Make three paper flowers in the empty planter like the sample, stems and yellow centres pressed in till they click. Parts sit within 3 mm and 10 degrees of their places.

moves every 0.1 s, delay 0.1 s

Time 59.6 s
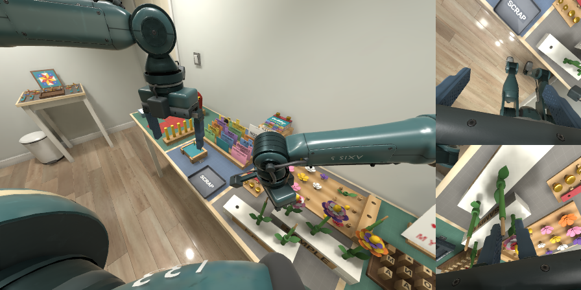C538 R542593304529595509473499596021e594519275 L475552320500600500594500467110e403494295

R546481505497486505500
R549487503497486505500
R550491501497485505500
R550495500497485505500
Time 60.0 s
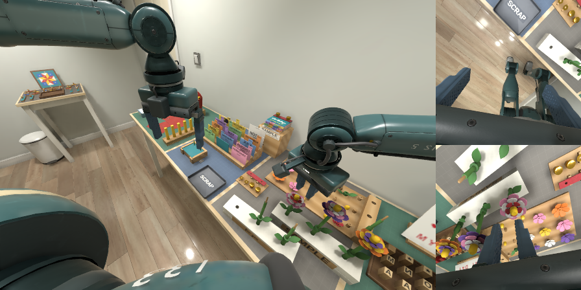C538 R562584306519598510453500588021e612517259 L475552320500600500594499467110e403494295

R550499498497485505500
R550503496496485504500
R550506493496485504500e517509466
R550508492496485504500
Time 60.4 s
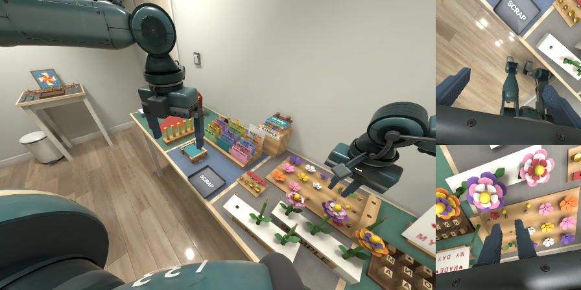C538 R583583306510599509435500576021e624522242 L475552320500600500594499467110e403494295

R549510490496485503500
R548514488496485503500
R545517487495484503500
R541518487495485503500
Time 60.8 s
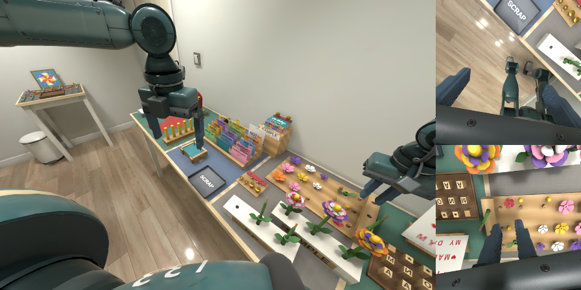C538 R605587301503600504420500560021e630527229 L475552320500600500594499467110e403494295

R531518489497491502500
R521515492
R510509496
hold
